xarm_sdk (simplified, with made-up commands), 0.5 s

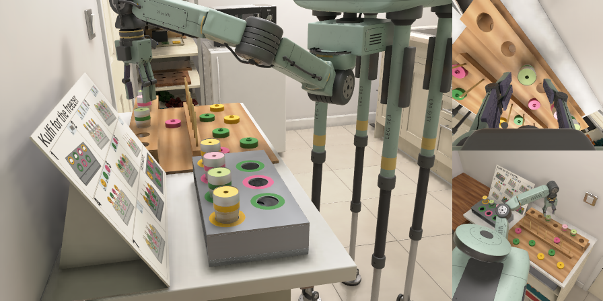R 729 -251 1017, 0 0 -100, 37 -93 0, 60. Base. Camera 1209 808 1296, -54 -75 -37, -80 60 -4
arm.set_servo_cartesian([729.0, -250.9, 1017.3, -179.9, 0.0, 21.4])
arm.set_gripper_position(423)
base.move(0.0, 0.0, 0.0)

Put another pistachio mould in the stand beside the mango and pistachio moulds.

arm.set_servo_cartesian([728.9, -250.4, 1010.6, -180.0, 0.0, 21.4])
